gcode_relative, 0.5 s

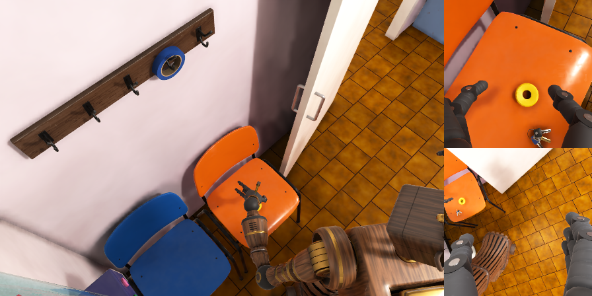R 422 -379 1178, 36 23 -91, 26 -96 -14, 126, tips 0 -75 145, 23 74 147, 0 74 147, -23 74 147. L 525 378 627, 53 -20 -82, -50 -86 -11, 87, tips 0 53 145, 23 -103 129, 0 -51 147, -23 -100 131. Camera -91 582 2423, 45 -3 -89, -12 -99 -3

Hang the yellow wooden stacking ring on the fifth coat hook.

T2 G91 G1 X-21.7 Y-5.7 Z-98.3 A-2.0 B3.7 C-4.3 S87.6
